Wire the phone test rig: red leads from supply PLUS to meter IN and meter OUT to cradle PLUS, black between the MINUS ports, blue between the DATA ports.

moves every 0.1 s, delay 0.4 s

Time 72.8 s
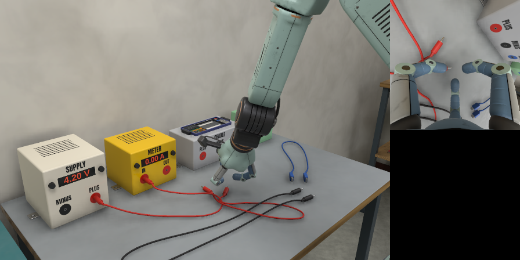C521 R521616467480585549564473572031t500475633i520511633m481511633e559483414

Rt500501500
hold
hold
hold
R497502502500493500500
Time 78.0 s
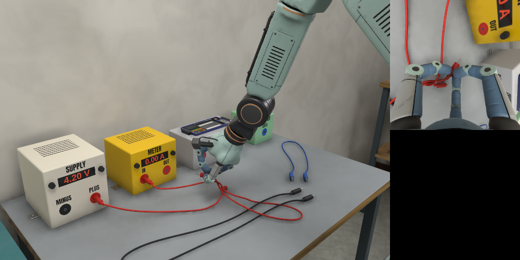C521 R510613467458585532519473594005t500484634i505502630m493507632e563483418

R498508502500503500500t500507495i496499498
R497511503500504500500
R496513504500505500500t500508495
R495512505500506500500m505492495
R494510506500506500500
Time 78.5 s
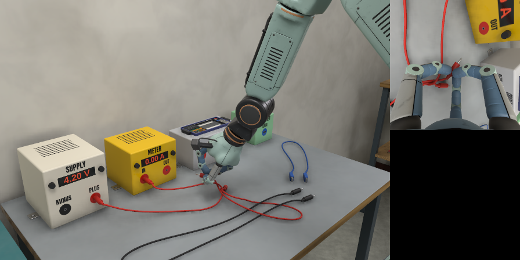C521 R509615467458585533521473594004t500484634i504501629m494507632e561484419

R494508507500505500500
R494505508500505500500
R494504508500505500500i496500499m506491495
R494503507500504500500
R494502506
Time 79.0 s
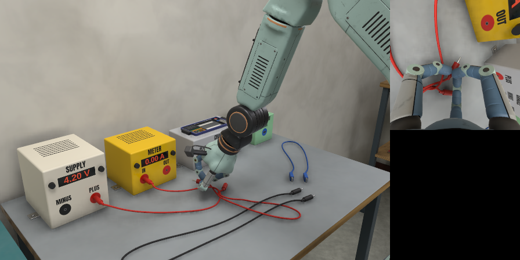C521 R507620469462585537529473592003t500485633i503500628m495508632e557489421

R496501503500501500500t500508496m506491494
hold
R500500500
Rt500508495i496500498m507491493
hold
